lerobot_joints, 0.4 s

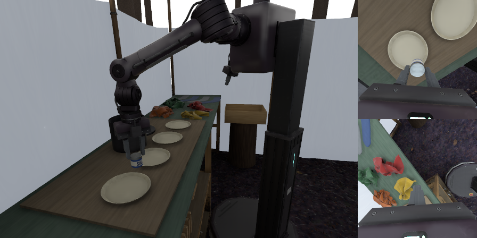R joints 113 74 -123 125 -66 -14 47, 438 -296 1066, 31 0 -95, -95 -1 -31, 0. L joints 91 123 -115 87 -66 0 45, 121 656 954, 0 0 -100, -17 -99 0, 41. Torso joints 866. Base. Camera -447 923 1266, 73 -61 -30, -65 -76 -4
{"right_j1.pos": 113.4, "right_j2.pos": 73.8, "right_j3.pos": -122.6, "right_j4.pos": 125.0, "right_j5.pos": -66.0, "right_j6.pos": -13.9, "right_j7.pos": 47.4, "right_grip.pos": 0, "left_j1.pos": 91.0, "left_j2.pos": 123.0, "left_j3.pos": -115.3, "left_j4.pos": 87.2, "left_j5.pos": -65.5, "left_j6.pos": 0.5, "left_j7.pos": 45.0, "left_grip.pos": 37, "t1.pos": 866.3, "forward.pos": 0.0, "left.pos": 0.0, "turn_left.pos": 0.0}

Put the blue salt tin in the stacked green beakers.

{"right_j1.pos": 113.2, "right_j2.pos": 73.8, "right_j3.pos": -122.8, "right_j4.pos": 125.0, "right_j5.pos": -65.7, "right_j6.pos": -14.2, "right_j7.pos": 47.2, "right_grip.pos": 0, "left_j1.pos": 92.9, "left_j2.pos": 114.5, "left_j3.pos": -111.0, "left_j4.pos": 92.5, "left_j5.pos": -71.6, "left_j6.pos": -1.6, "left_j7.pos": 47.0, "left_grip.pos": 35, "t1.pos": 868.0, "forward.pos": 0.0, "left.pos": 0.1, "turn_left.pos": 0.0}
